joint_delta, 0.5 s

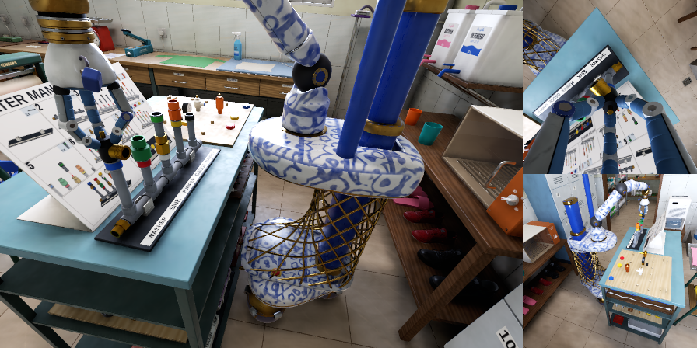R joints -27 40 39 71 -24 76 45, 422 418 1028, 0 2 -100, 95 32 1, 17, tips 0 -17 146, 15 9 147, -13 8 146. Torso joints 523. Base. Camera 99 754 1235, 9 -81 -58, -99 -16 6

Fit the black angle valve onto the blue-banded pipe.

R500496501489504514495506t500496500i503502500m497501500 B500500500
